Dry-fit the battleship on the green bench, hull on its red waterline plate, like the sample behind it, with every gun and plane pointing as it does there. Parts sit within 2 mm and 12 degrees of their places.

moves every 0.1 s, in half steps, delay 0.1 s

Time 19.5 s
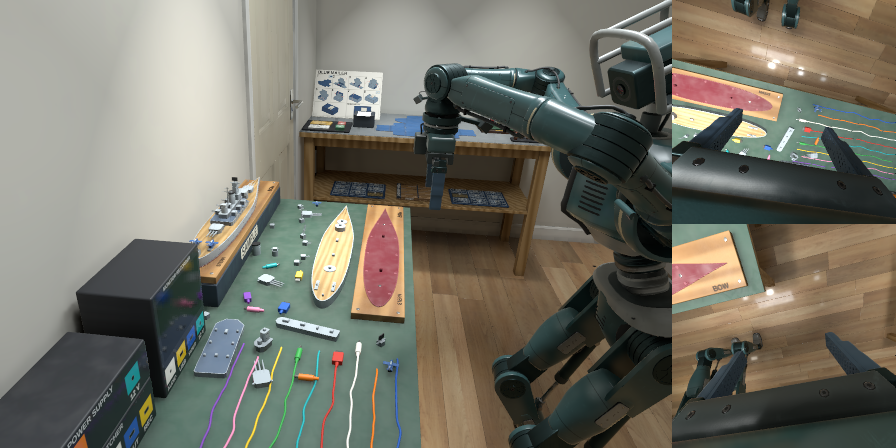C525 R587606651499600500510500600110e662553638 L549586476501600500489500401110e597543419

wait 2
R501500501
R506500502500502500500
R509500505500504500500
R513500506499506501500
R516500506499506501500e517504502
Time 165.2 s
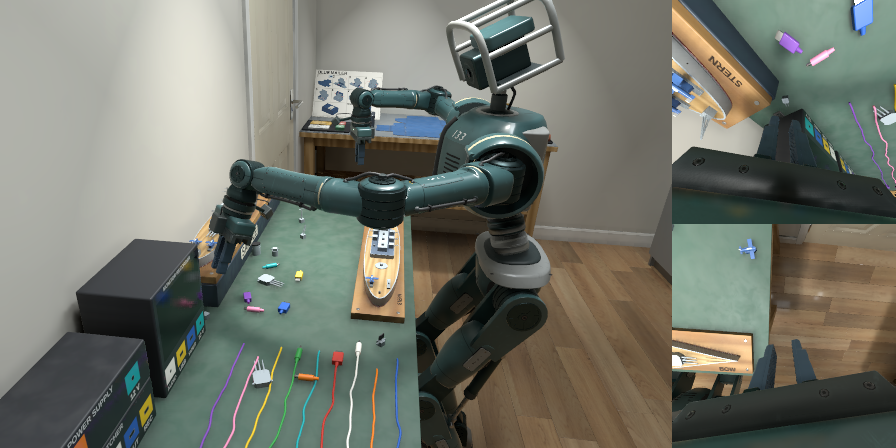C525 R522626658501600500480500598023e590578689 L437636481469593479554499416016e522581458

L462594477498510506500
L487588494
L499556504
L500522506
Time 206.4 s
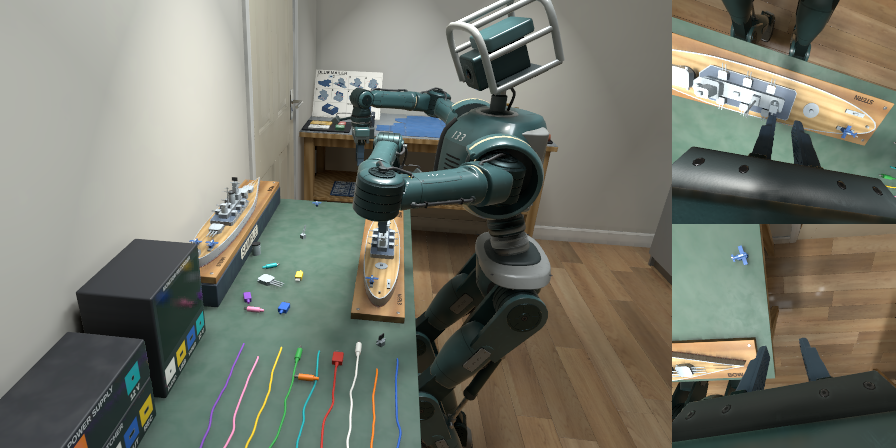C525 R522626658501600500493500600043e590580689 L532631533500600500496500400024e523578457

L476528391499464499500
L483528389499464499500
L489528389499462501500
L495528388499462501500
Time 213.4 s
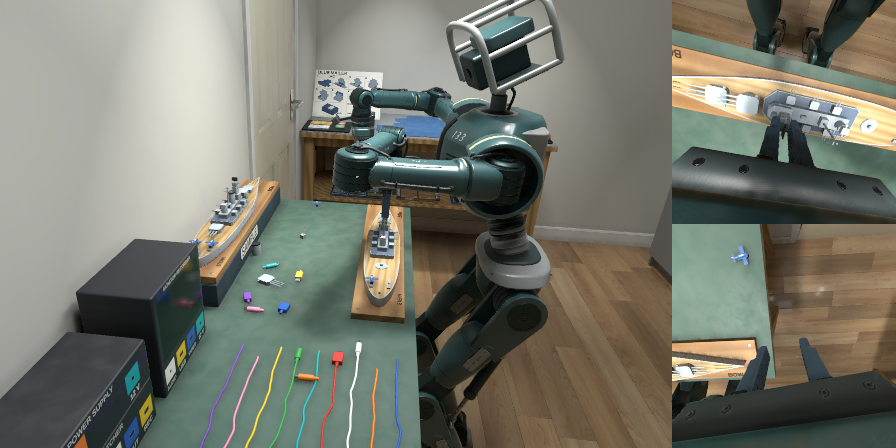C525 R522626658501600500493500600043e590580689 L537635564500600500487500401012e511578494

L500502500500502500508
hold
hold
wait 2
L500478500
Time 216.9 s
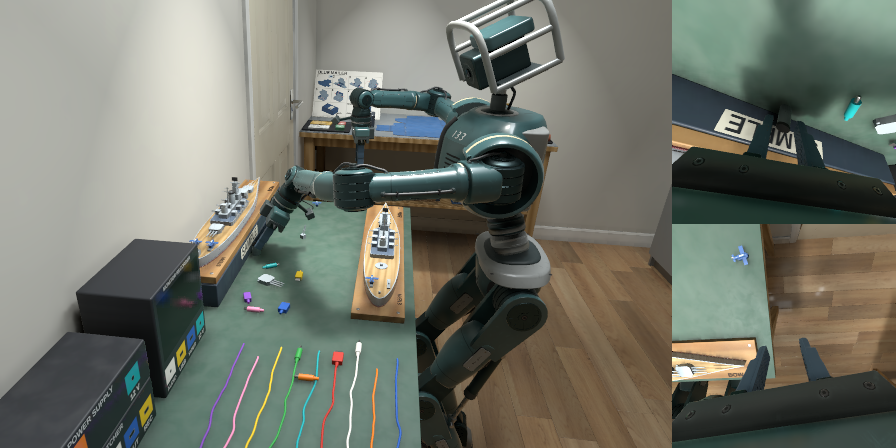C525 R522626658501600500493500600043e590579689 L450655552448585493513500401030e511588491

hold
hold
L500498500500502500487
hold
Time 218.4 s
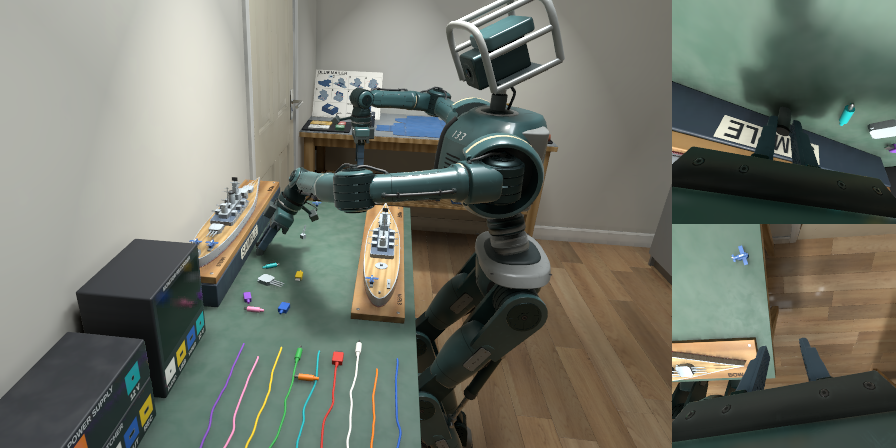C525 R522626658501600500493500600043e590579689 L453655552448585494513501401019e511588490

L531500498
L525502498
L518502497
L510502498
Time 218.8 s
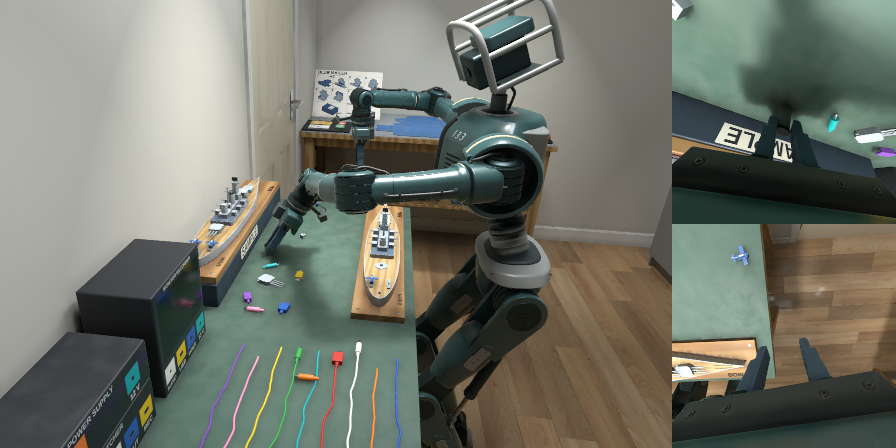C525 R522626658501600500493500600043e590579689 L459656551448585494513501401019e512588487

L503502500500500500511
hold
L500500500
hold
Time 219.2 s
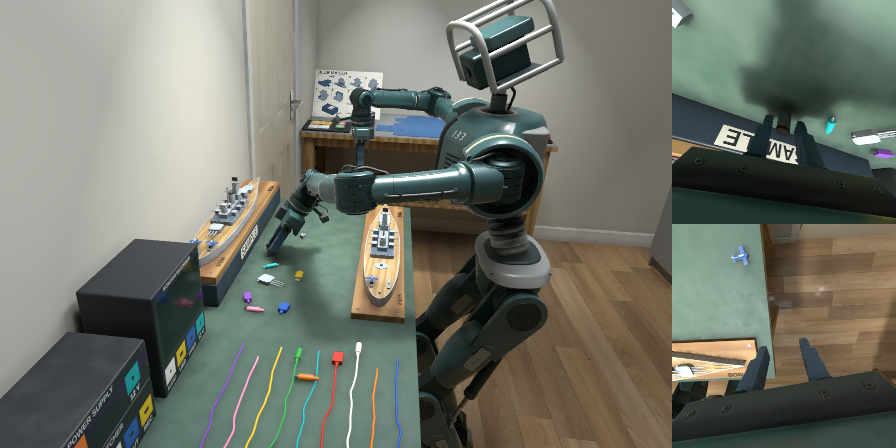C525 R522626658501600500493500600043e590579689 L460656551448585494513501401030e512588486

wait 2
L500472500
L500450500500498497500
L499454499503482484500
L498480496507466468500
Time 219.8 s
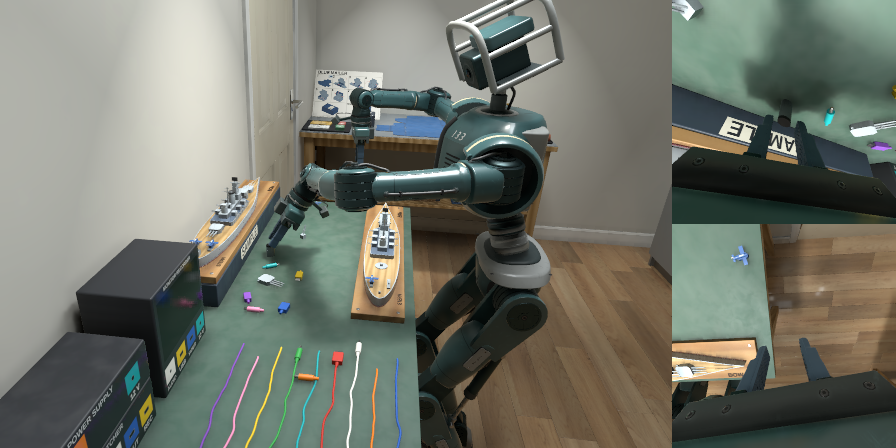C525 R522626658501600500493500600043e590579689 L460651551449586494513501401030e512585486

L498498496512456460500
L498506496516454458500
L499510499519454461500
L497510500519456463500
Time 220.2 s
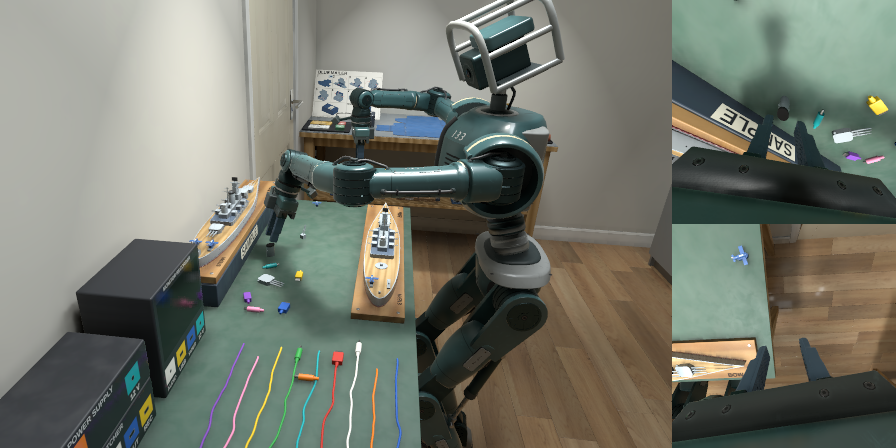C525 R522626658501600500493500600043e590579689 L459648550475596490541501409030e511585492

L497512500518464471500
L499512501517472478500
L499508501511484488500
hold
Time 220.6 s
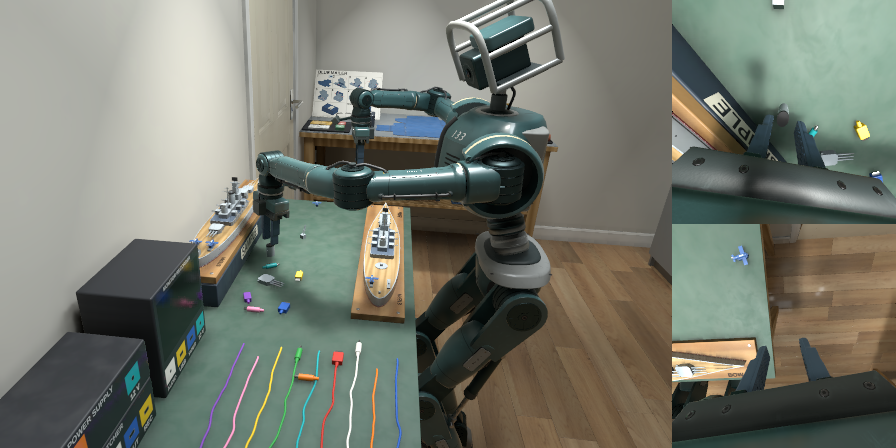C525 R522626658501600500493500600043e590579689 L459651551499600499564500423030e511589496

hold
hold
hold
hold
hold
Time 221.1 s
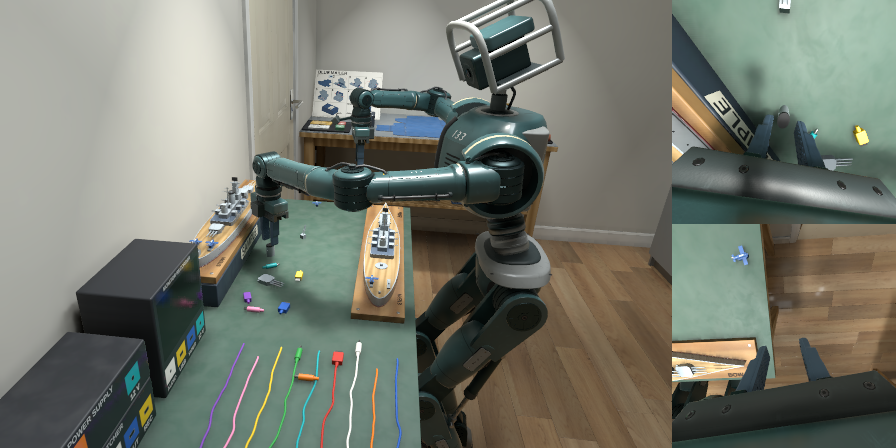C525 R522626658501600500493500600043e590579689 L459651551500600501566500425030e511590497

L500520500500498500500
L500540500
L500548500500498500500
L499538501
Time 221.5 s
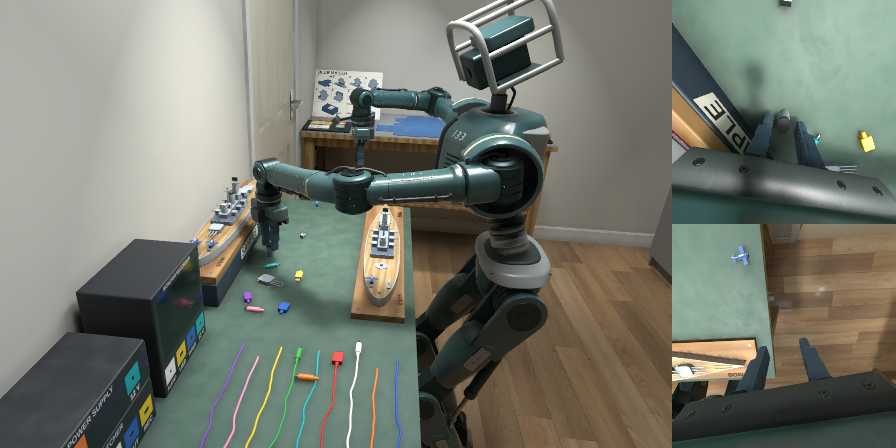C525 R522626658501600500493500600043e590579689 L459656551500600501566500425030e511592497

L500524500
hold
hold
hold
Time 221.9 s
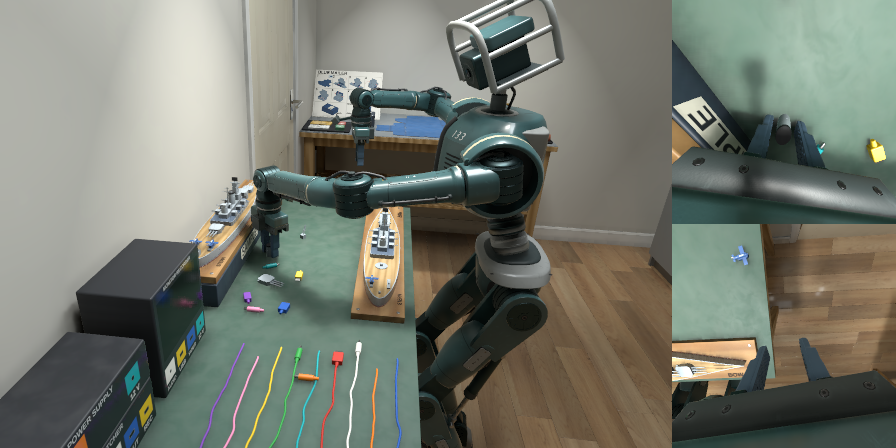C525 R522626658501600500493500600043e590579689 L459660551500600501567500425030e512594498

L500500500500500500483
hold
hold
hold
L499500501500500500494
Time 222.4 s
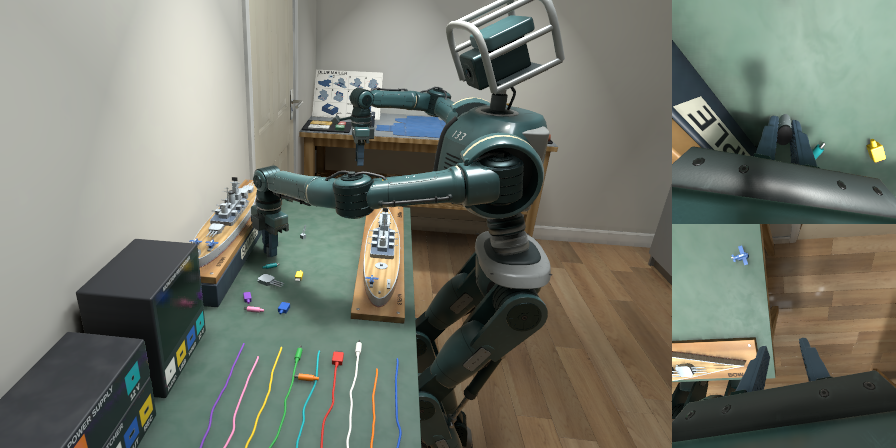C525 R522626658501600500493500600043e590579689 L459660551500600501567500425017e512594498

hold
L500500500
hold
hold
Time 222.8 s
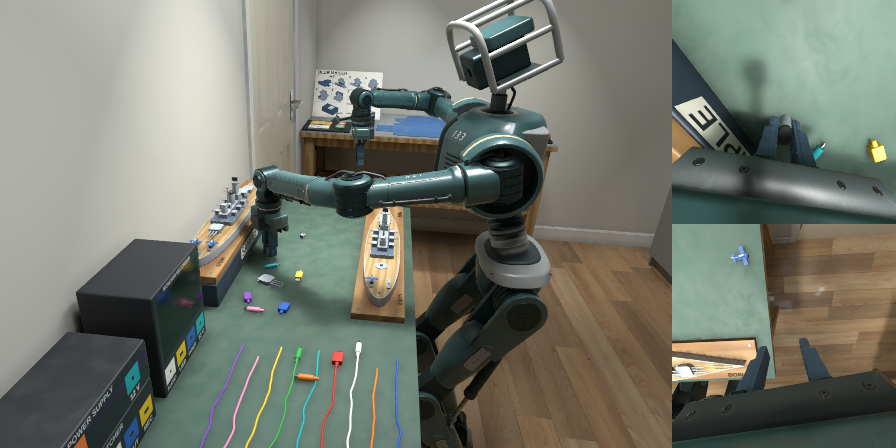C525 R522626658501600500493500600043e590579689 L459660551500600501567500425016e512594498

hold
L500486500
L504470501500498500500
L526452501500492500500
L555446504500484500500
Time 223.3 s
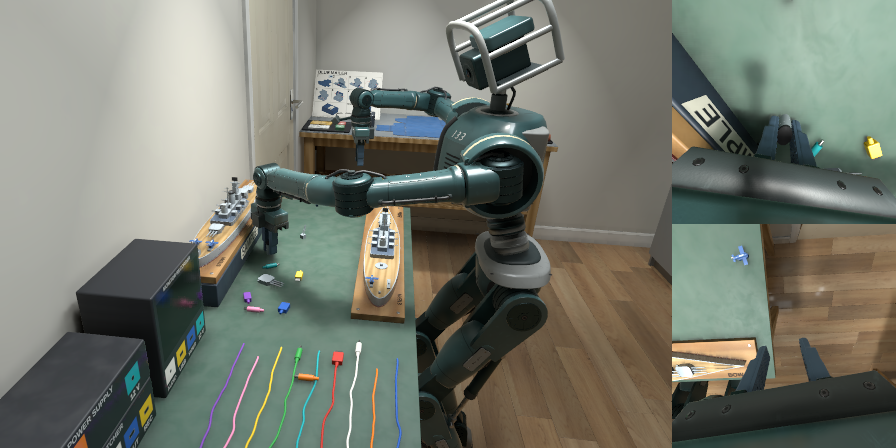C525 R522626658501600500493500600043e590579689 L459658551500600501567500426016e512593497

L588450506500476500500
L609458506499470499500
L622468507500468497500
L624472508500466497500
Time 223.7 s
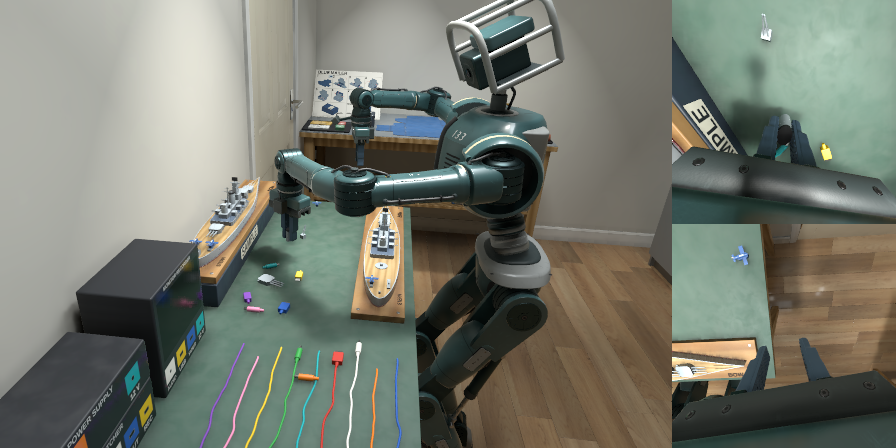C525 R522626658501600500493500600043e590579689 L475648552499600500578501437016e512588486

L625474509500466497500
L625474509500466497500
L627474508501466499500e502484491
L627476508501466499500
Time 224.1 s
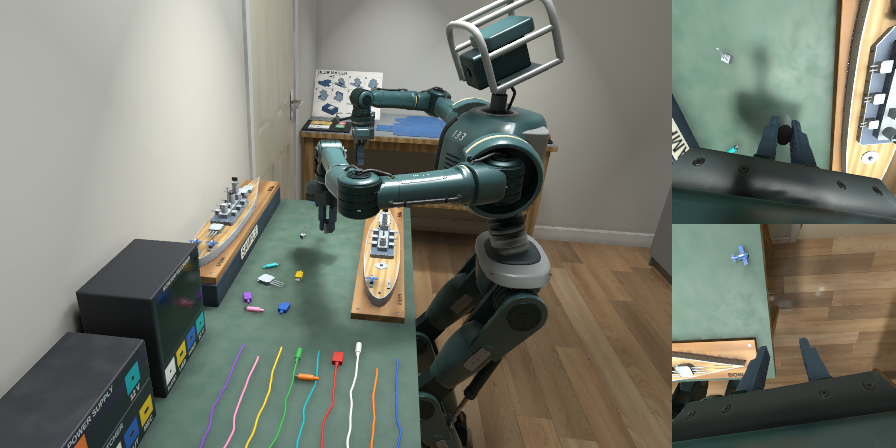C525 R522626658501600500493500600043e590579689 L501642553500600500590500457016e513586479

L627480508500466497500
L622488510500466497500
L601504509499472499500
L574518507499480499500
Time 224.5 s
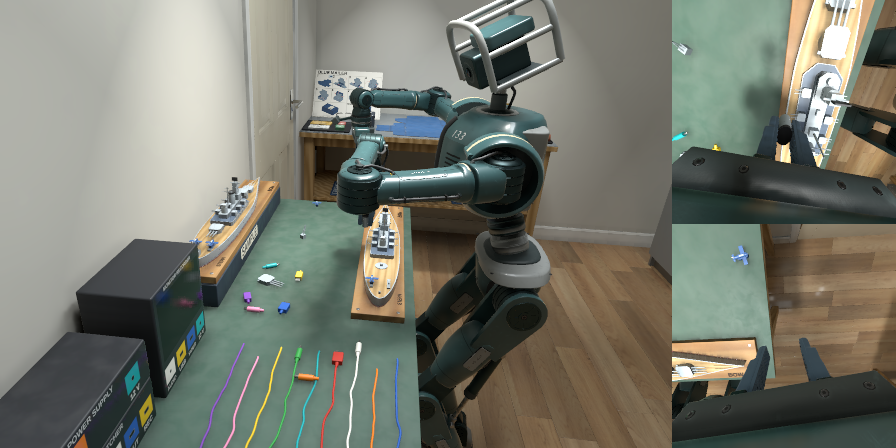C525 R522626658501600500493500600043e590579689 L526637555500600501598501480016e513584480

L540518503500488497500
hold
hold
L500500500
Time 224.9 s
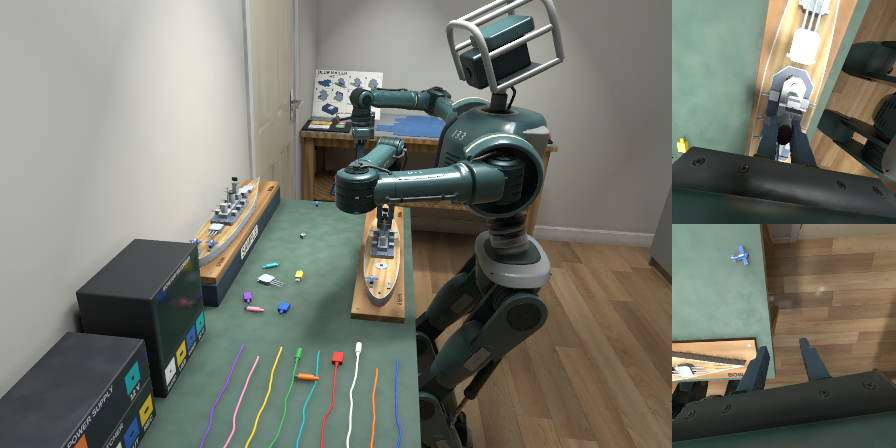C525 R522626658501600500493500600043e590579689 L536640555500600500600500490016e512586484

hold
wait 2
L501506501500502500500
L501512501500504500500
L501514501
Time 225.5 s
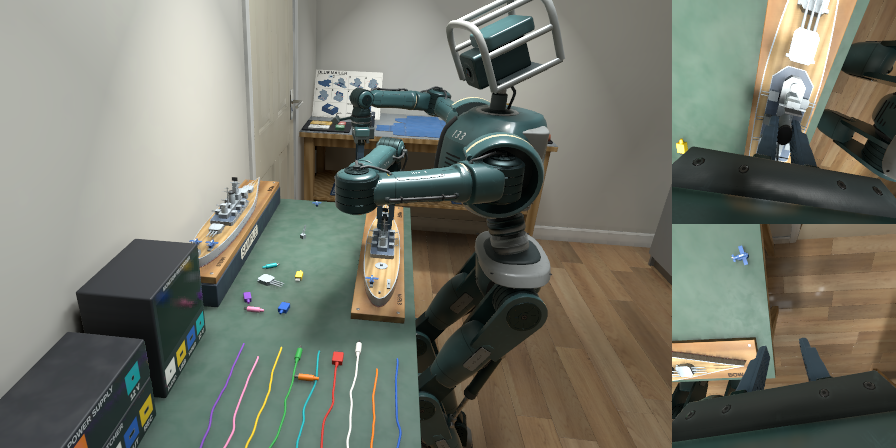C525 R522626658501600500493500600043e590579689 L537641556500600500599500489016e512586484

L500512500
L500510500
L500510500
L500508500
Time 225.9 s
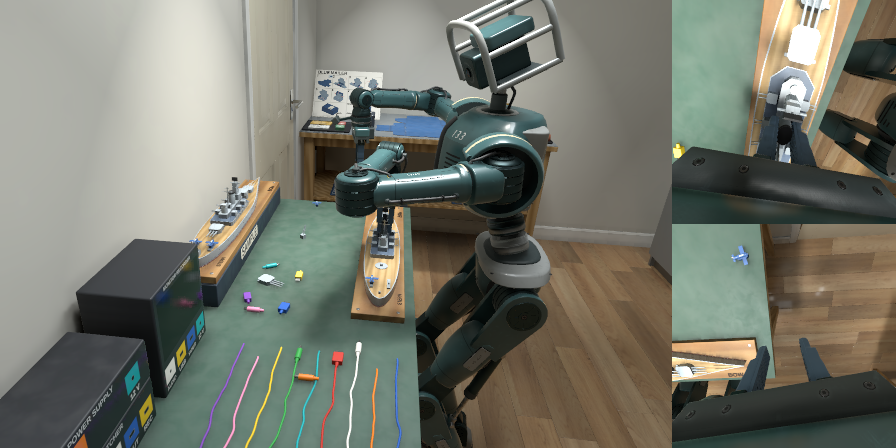C525 R522626658501600500493500600043e590579689 L537643556500600500599500488016e512587484

L500506500
hold
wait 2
L500502500500500500510
L500502500500500500508
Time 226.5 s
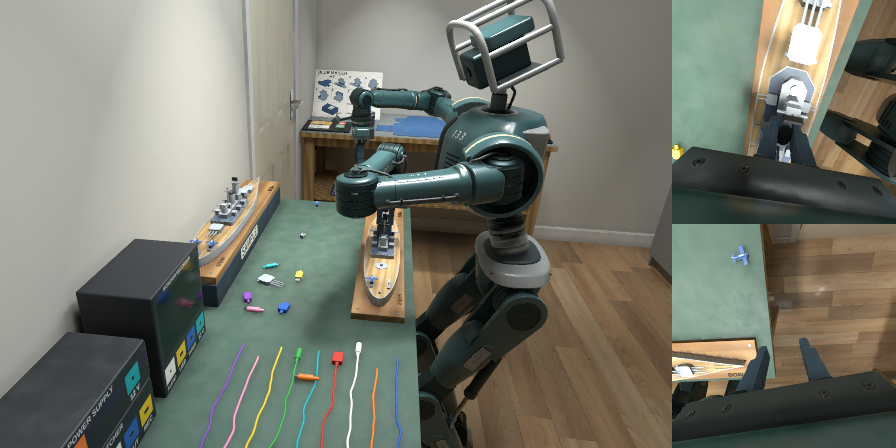C525 R522626658501600500493500600043e590579689 L537644556500600500599500488016e512588484

hold
hold
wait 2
R480514490500498500500 L500456500
R456528480 L497416495500498500500
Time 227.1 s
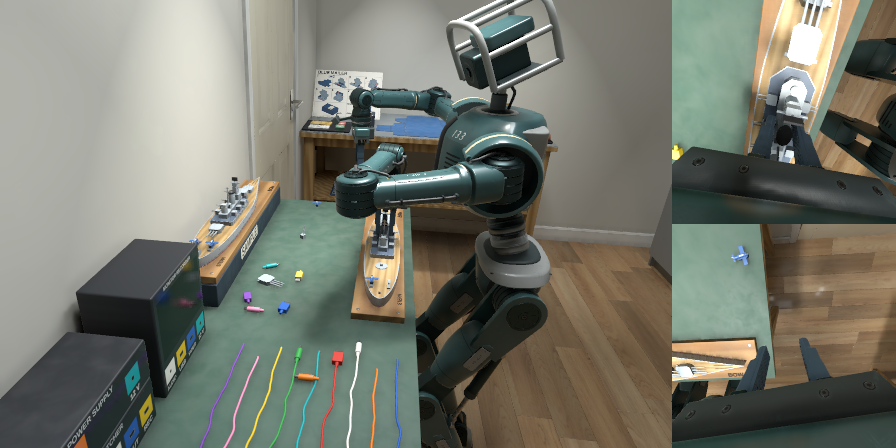C525 R522626658501600500493500600043e590579689 L537644556500600500599500488024e512588484

R433544470 L488402471500488500500
R419552465501498501500 L478416440500476500535
R413556460 L465442410500464500500
R413558460500498500500 L458468391500454500500e551486377
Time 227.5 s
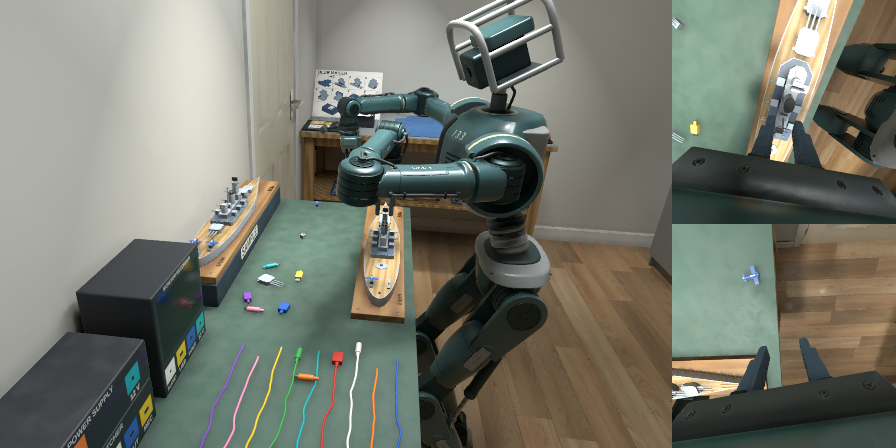C525 R510634653501600500492500600043e576579686 L534627550500600500600500497026e514579477

R414562461500498500500 L455488382500450500500e566496374
R419564465 L455496382500450500500e578500379
R436562473500498503500 L455500382499450499500
R459554483 L456500384499450499500
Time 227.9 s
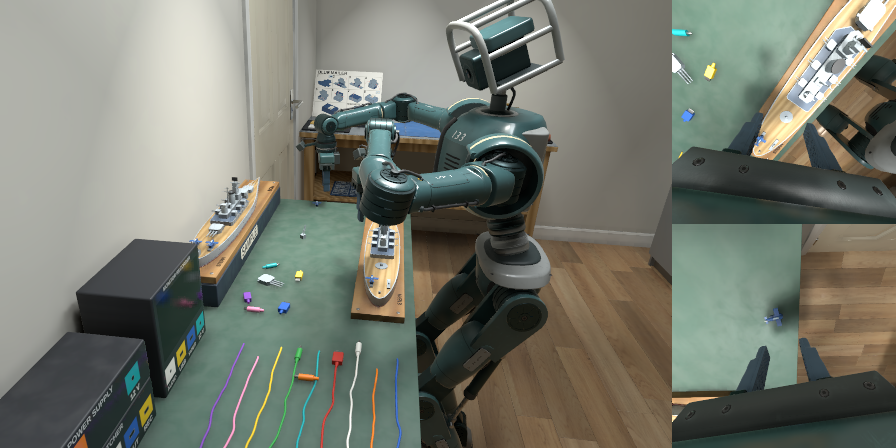C525 R492647645502600500490500600043e558583677 L525622527500600501595500531059e527577451

R481532491 L456500384499450499500
L455498382499450501500
L455498382499450501500
L455500382500450500500
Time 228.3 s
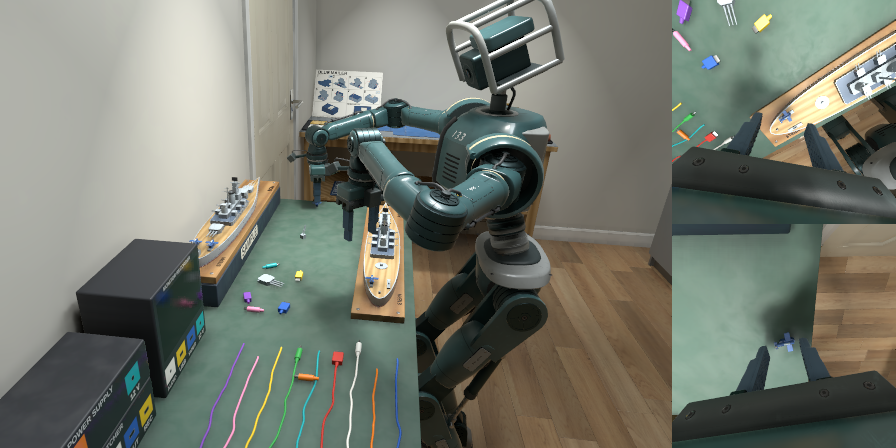C525 R486654642501600500490500599043e553587673 L516622502500600501578499562059e545580434

R499500501 L455504382499452499500
L456508386499454499500
L465518407499460501500
L473524434499470501500
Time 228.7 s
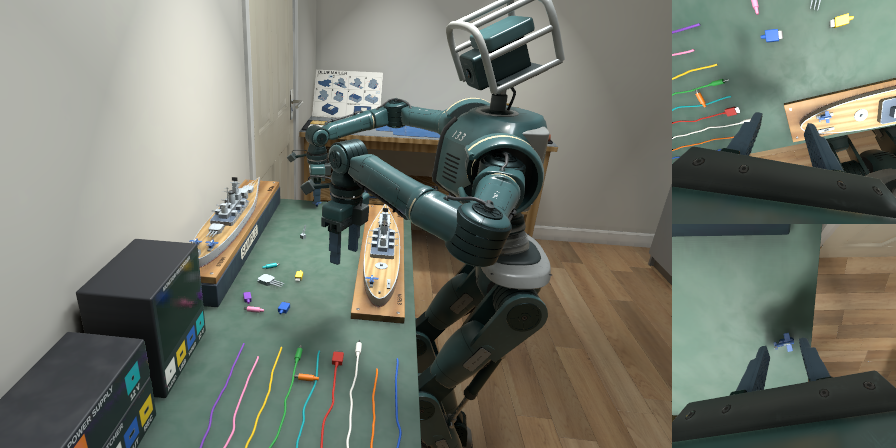C525 R486654642500600500490500599043e553587673 L506623478501600501552499586059e559581426

L485520465
hold
L500500500499500501500
hold
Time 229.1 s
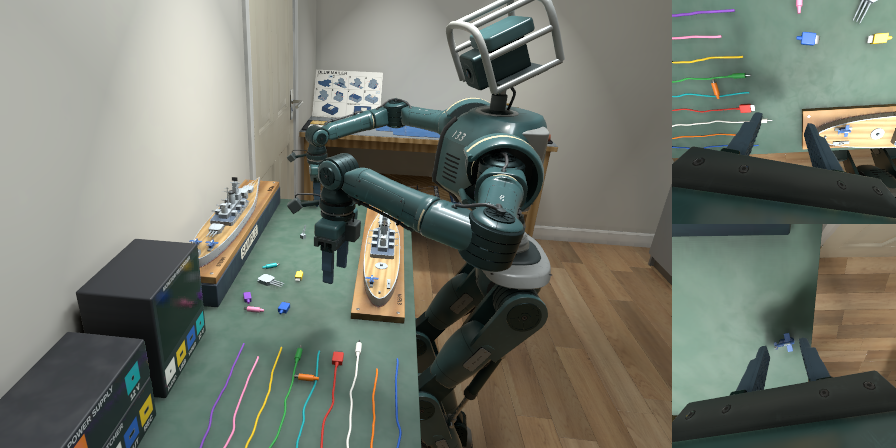C525 R486654642500600500490500599043e553587673 L503627469500600501540499592059e563582425

L500500500
hold
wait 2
R500512500
R500524500
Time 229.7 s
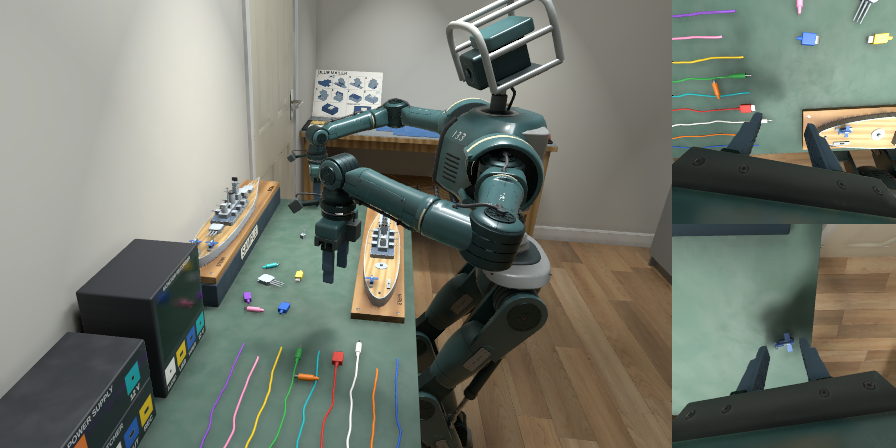C525 R486654642500600500490500599043e553587673 L503627469500600500540500592059e563582425

R501530501
R500522500500502500500
R500512500
hold
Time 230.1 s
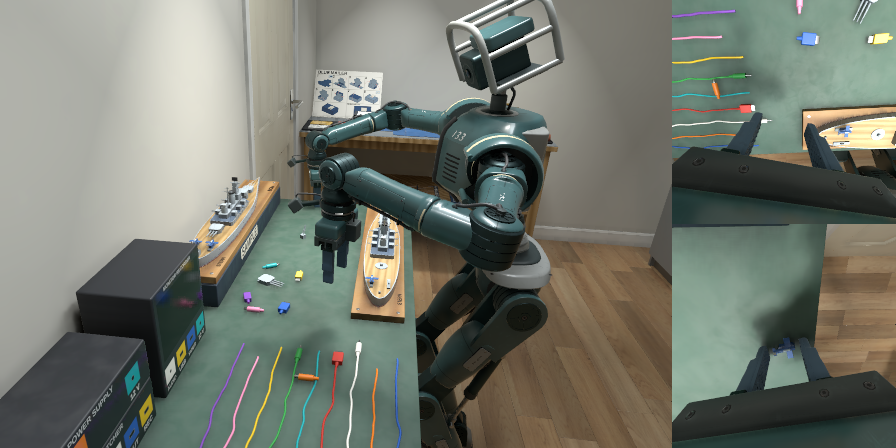C525 R486659642500600500490500600043e553589673 L503627469500600500540500592059e563582425

hold
R500500500500500500485
hold
hold
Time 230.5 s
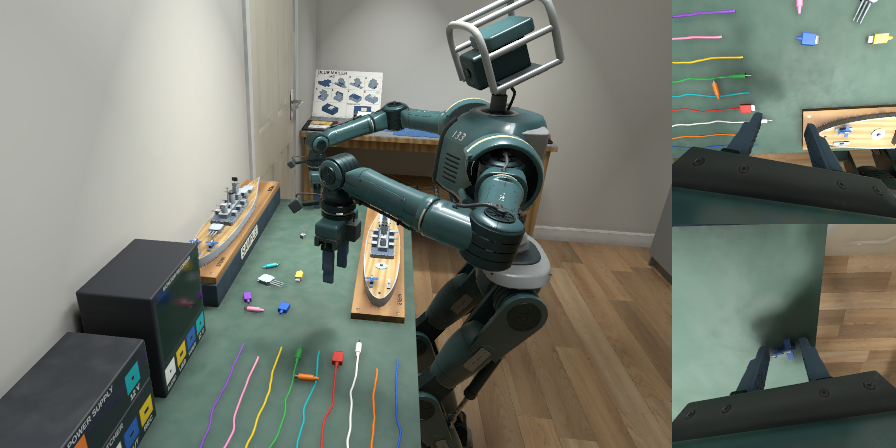C525 R486660642501600500491500600040e552589673 L503627469500600500540500592059e563582425

hold
hold
R500500500500500500495
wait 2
R500472500
R500442500
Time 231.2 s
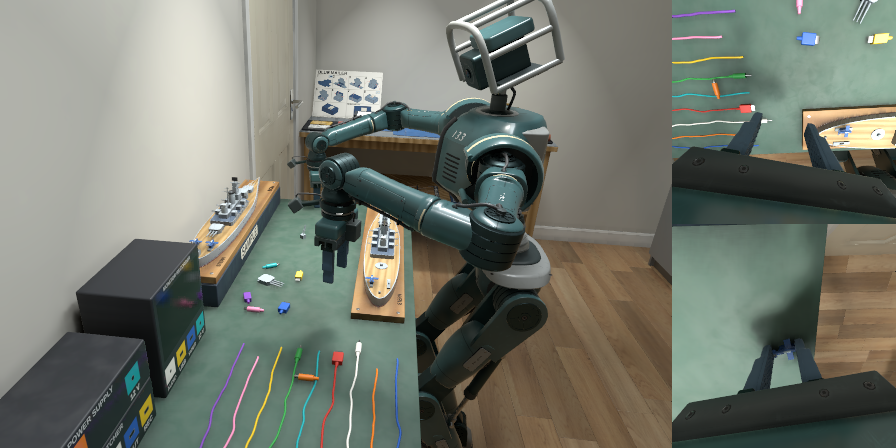C525 R486660642501600500491500600031e552589673 L503627469500600500540500592059e563582425

R499426501
R500434500
R500458500
hold
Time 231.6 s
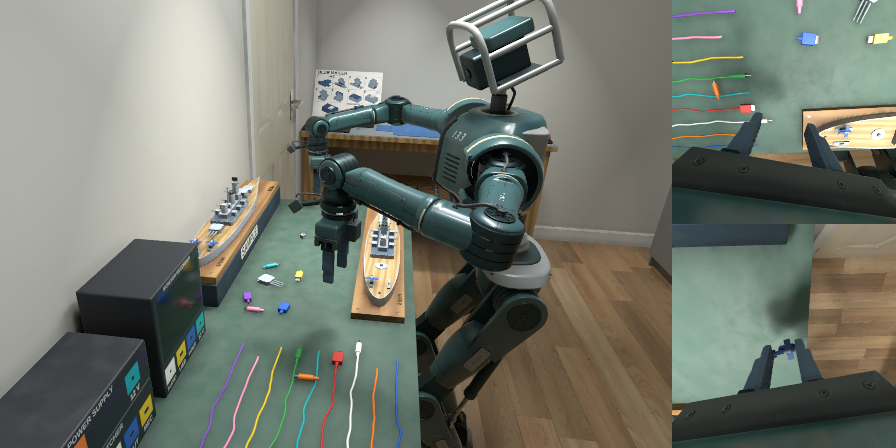C525 R486646642500600500491500600031e554584674 L503627469500600500540500592059e563582425

hold
hold
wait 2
B500502500
B500505500
